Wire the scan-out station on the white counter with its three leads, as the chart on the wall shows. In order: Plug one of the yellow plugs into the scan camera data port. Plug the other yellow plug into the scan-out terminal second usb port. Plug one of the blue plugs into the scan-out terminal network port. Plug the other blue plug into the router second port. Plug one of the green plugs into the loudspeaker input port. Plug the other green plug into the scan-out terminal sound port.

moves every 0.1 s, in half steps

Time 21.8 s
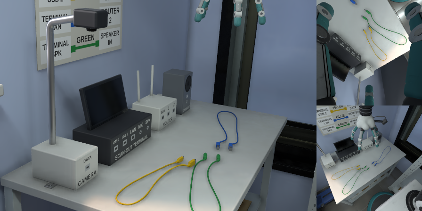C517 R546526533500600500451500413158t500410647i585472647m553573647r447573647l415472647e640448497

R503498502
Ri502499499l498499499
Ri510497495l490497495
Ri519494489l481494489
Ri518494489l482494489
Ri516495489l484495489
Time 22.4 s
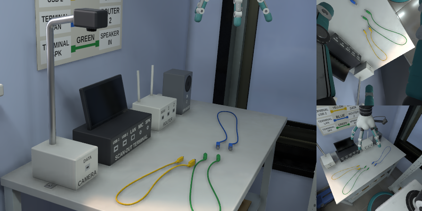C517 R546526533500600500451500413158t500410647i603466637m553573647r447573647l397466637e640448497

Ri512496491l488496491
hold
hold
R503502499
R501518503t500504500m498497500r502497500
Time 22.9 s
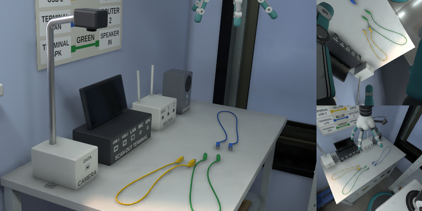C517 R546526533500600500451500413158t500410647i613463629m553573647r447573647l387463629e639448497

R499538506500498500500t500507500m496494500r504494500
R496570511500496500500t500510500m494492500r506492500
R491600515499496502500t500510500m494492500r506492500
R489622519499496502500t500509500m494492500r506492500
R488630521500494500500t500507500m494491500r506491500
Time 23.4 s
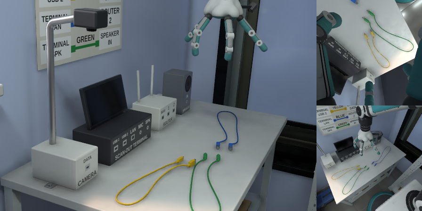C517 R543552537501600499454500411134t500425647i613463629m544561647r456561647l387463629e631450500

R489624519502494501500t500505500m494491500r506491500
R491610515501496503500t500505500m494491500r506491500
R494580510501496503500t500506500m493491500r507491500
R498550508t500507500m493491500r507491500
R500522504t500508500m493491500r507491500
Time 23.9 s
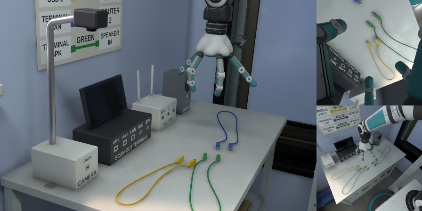C517 R540575540500600500457500410105t500434647i613463629m534547647r466547647l387463629e618455507

Rt500508500m493491500r507491500
Rt500508500m493491500r507491500
R504498500t500508500m493491500r507491500
Rt500509500m493490500r507490500
Rt500510500m493490500r507490500
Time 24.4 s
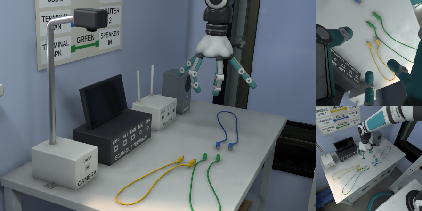C517 R540576540500600500457500410074t500448647i613463629m524533647r476533647l387463629e618455507

Rt500510500m493490500r507490500
Rt500511500m493490500r507490500
Rt500511499m493490499r507490499
Rt500511499m493490499r507490499
Rt500511500m496495500r504495500
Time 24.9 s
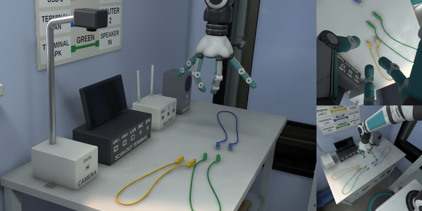C517 R540576540500600500457500410039t500464646i613463629m514519647r486519647l387463629e618455507

Rt500511500m497496500r503496500
Rt500511500m497496500r503496500
Rt500511500
Rt500503498m497496498r503496498
R502502501t500501500m500499500r500499500
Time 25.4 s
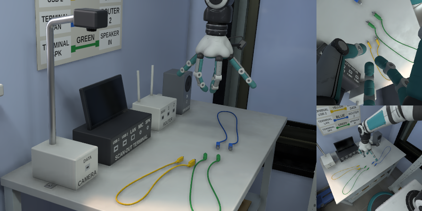C517 R540576540500600500457500410022t500478646i613463629m510514646r490514646l387463629e618455507

R502512501t500502500e497514501
R503526502t500505498m498497498r502497498l501500501e500530500
R504540500t500515492i497501503m492489492r508489492l503501503e500542500
R503550499t500501501i500501500m500501500r500501500l500501500e495546501
R503548499t500500501i499500500m499500500r501500500e495544501
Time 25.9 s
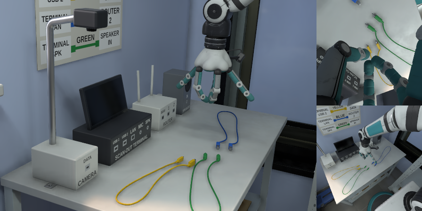C517 R540586540500600500457500410011t500486644i611464631m508510644r492510644l389464631e617464507

R502538501t500505498i498501502m496496498r504496498l502501501e499540502
R503536502t500497502i502499498m503504502r497504502l497498497e500540500
R503536502t500496503i503499497l496498496e500540500
R502536501i504499496l496498496e500540500
R502536501l498499498e500540500
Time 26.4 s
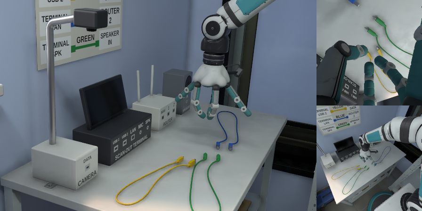C517 R540597540500600500457500410020t500482647i610465632m511514646r489514646l388463630e617475507

R504530500i504499496l499500499e504538498
R504514500i502499498e505526499
hold
Ri503499497
hold
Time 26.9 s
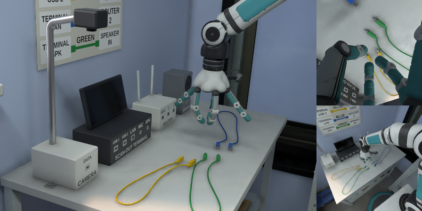C517 R540600540500600500457500410021t500482647i610464632m511515646r489515646l387463629e618480507

hold
R498500499500508500500
R495502497500518500500i504499496m499500501r501500501
R490504494500530500500
R486506492500542500500
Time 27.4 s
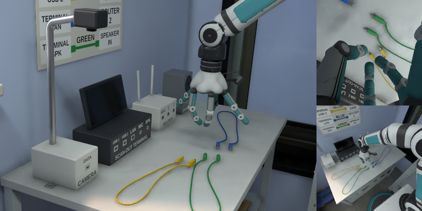C517 R538601539500600500442500419021t500482647i610464632m511515647r489515647l387463629e616481507

R481508489500552500500
R478508487500560500500
R478508487500562500500
R478508487500562500500
R478510487500564500500
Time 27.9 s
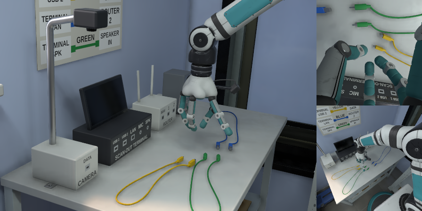C517 R531604535501600500407501464020t500482647i611465631m510515647r490515647l387464629e611483507

R478510489499564502500
R478508489499562502500
R478508487500562500500
R478510487500562500500
R477508488499562502500
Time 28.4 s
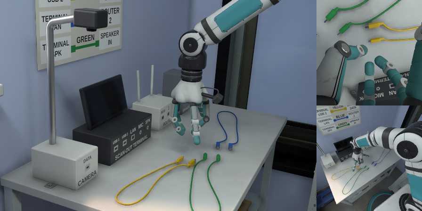C517 R524607532501600500403501523020t500482647i611465631m510515647r490515647l387464629e605487507

R480506490501556503500
R485506491502548501500
R489504491500534500500
R495502497499522502500
R498500499499512502500
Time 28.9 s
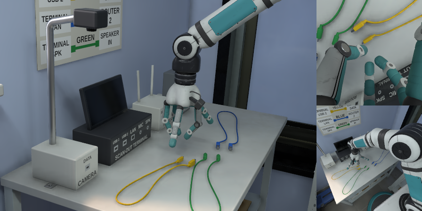C517 R520609530500600500417500555020t500482647i611465631m510515647r490515647l387464629e602489506

hold
hold
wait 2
R503496502
R505496503
hold
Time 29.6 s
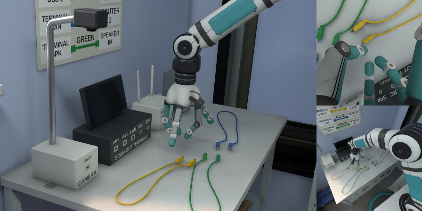C517 R520608530500600500417500556020t500482647i611465631m510515647r490515647l387464629e602489506

hold
hold
R504508500
R504522500
R503540499
R503554499
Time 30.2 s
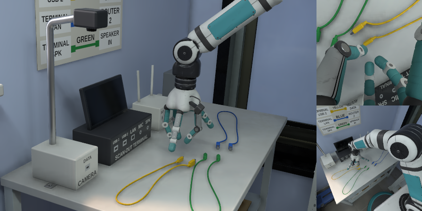C517 R521613530500600500417500556020t500482647i611465631m510515647r490515647l387464629e600491507

R503560499
R503556499
R504544500
R504530500
R502516501
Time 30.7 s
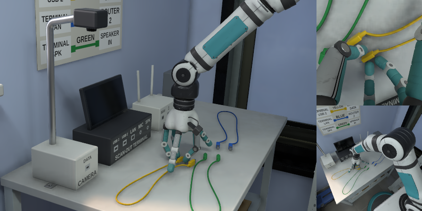C517 R521627529500600500417500556020t500482647i611465631m510515647r490515647l387464629e594496509

R502506501
Rm501500500
hold
Rr500501500
Rm501501500
hold
Rr499501500
Rt500502500i502499498m499499500r501499500
Rt500505500m497497500r502496500
hold
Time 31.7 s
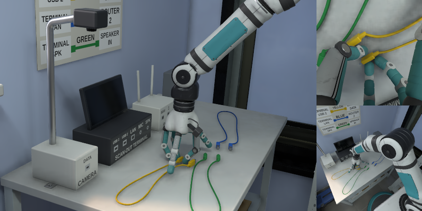C517 R521628530500600500417500556017t500484646i611464631m510514646r490514646l387464629e593497509

Rt500505500m497496500r503496500
Rt500504500m497496500r503496500
Rt500504500m498496500
Rt500499500m497496500
Rt500503498m499498498r502498498l501500501
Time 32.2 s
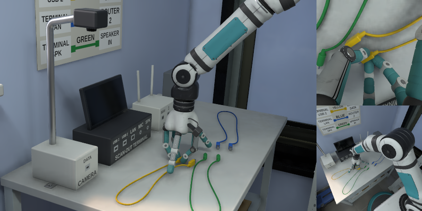C517 R521628530500600500417500556008t500488647i611464631m507510647r492510647l387464629e593496509

Rt500506496i499500500m497496497r504496497l504501504
Rt500510494i496501503m496495495r505494495l506502505
Rt500509495i494502505l506502505
Ri495502504l506502505
Ri497501502m496495497l506502505
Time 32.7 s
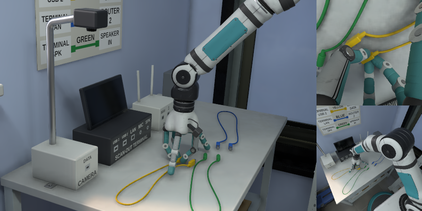C517 R521628530500600500417500556006t500489646i603467638m507509646r493509646l393465634e593497509

Ri498500501l506502505
Rr503494497l506502504
hold
hold
R503496499t500507496i503499498l504501502
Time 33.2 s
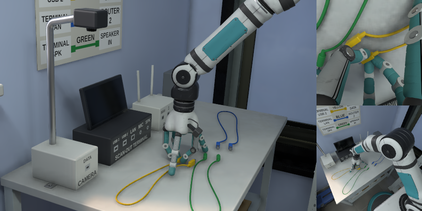C517 R521628530500600500417500556006t500489646i596468642m507509646r493509646l401468640e593497509

R503490499l505502503
R503474499l506502503
R502458504
R500446516497500501500t500507497l504501502
R493442531495498501500l504501502
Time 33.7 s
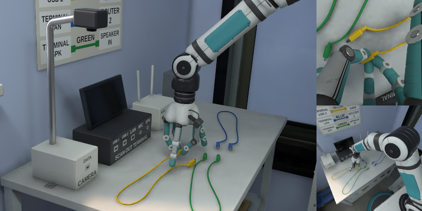C517 R520620531500600499417500556006t500489646i597468642m506509646r493509646l408470644e597493508

R488448556489496503500r503495497
R479456578484494504500t500507496
R475464597480492509500
R474472606477488514500
R473472607479486520500
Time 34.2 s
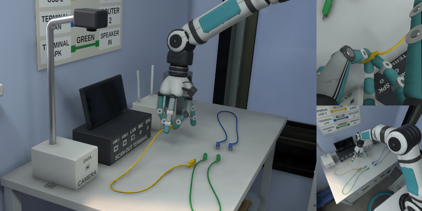C517 R514609552494598483413503549006t500489646i597468642m506510646r493509646l411471645e597498521

R473474607481484524500
R474478601485482526500
R475486592487484525500
R476498572492488521500
R476510551495492516500
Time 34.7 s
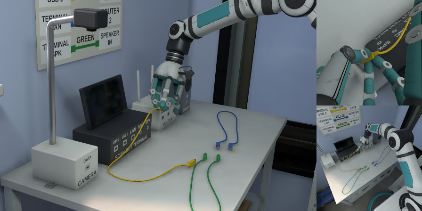C517 R506605578477592467407490536006t500489646i597468642m506510646r493509646l411471645e595512538

R480518533
R483524520501498503500
R488520512
R494512506
R499504502
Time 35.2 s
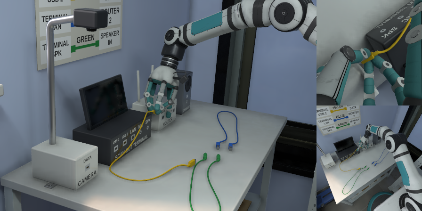C517 R501610583475591466407487534006t500489646i597468642m506510646r493509646l411471645e592521542

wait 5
R501498498
hold
hold
hold
R506496506
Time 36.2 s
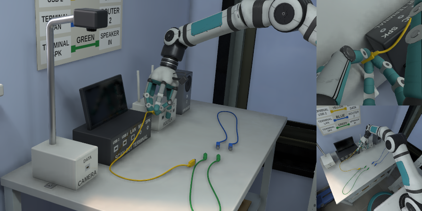C517 R501610583474591466407487534006t500489646i597468642m506510646r493509646l411471645e592521542

R509496512502502501500
R510492511505502499500
R508488507512502496500r501494497
R503488502521502492500
R503486502528504489500
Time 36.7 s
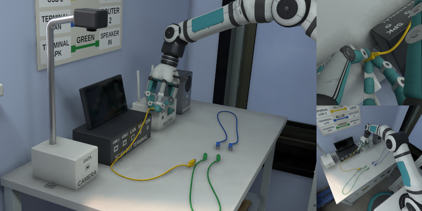C517 R502608586478595478407486534006t500489646i597468642m506509646r493509646l411471645e592517540

R503486502531506488500
R503488502533506487500
R503488502538504488500
R503486502536504487500
R501490498524504491500r505498498
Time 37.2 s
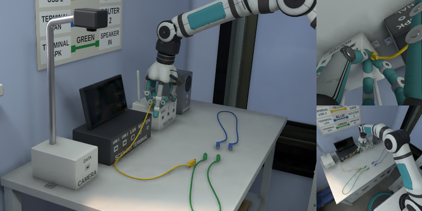C517 R503605587489599509407486535003t500491646i597468642m506510646r493505644l411471645e592509531

R500496496
R500498496
Rt500504498r502500500
R503498499t500503498i503499498m497496497r501500500l498500499
Ri504499497l497499498
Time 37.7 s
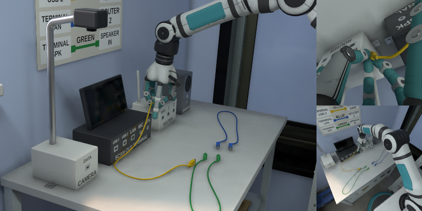C517 R502605587490599511407486535003t500490646i598468641m507510646r494506645l410471645e591509529

Rm497495497l497499498
Rr500500499l497499499
R503496502
R507496509505500499500
R507494511508502498500
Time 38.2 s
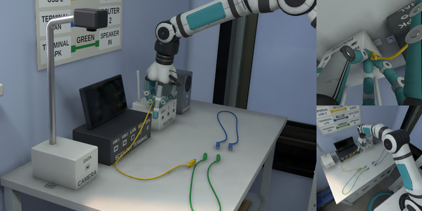C517 R503605588490599514407486535004t500490645i597468642m507510646r494506644l407470643e591508529

Rt500503499i505499497m498495498r502500500l500500499
hold
R501498498
R500498496t500504498i502499498m496495496l500500501
R500498496m495495496l501500501
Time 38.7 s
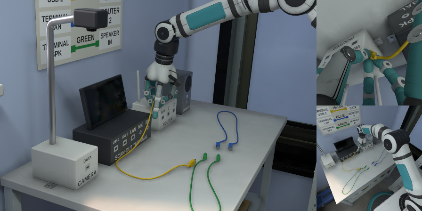C517 R503605588491598515407486535003t500490646i599468640m507509647r494505644l406469643e591508529

Ri501500499r502499499l502501501
Rm496494496
Ri503499498l502501501
Ri503499498
Rt500504498l502500501
R504496498t500507496m495492495r503497498l501500500
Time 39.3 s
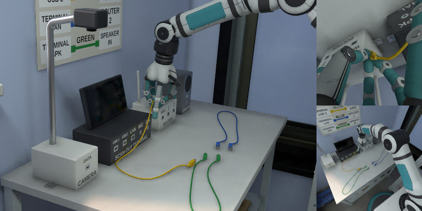C517 R503605587491598515407486535003t500491646i598468641m506510646r495505644l410471645e591508529

R505492496t500508496m495491495l501500500
R510488487
R519484476i501499499r503497497
R532484463501498498500t500505497m495492495r502498498
R548488452
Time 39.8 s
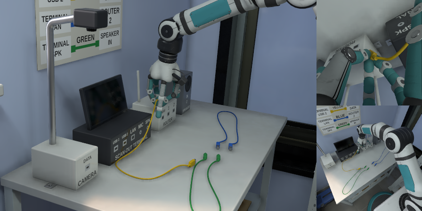C517 R507602582491598515407486534002t500491646i597468642m506509646r496505644l411471645e594502525

R549494438503492495500
R538498429508482491500
R516504423514470485500t500507496m495491494r503498498
R493508419518458478500
R476512416523448474500
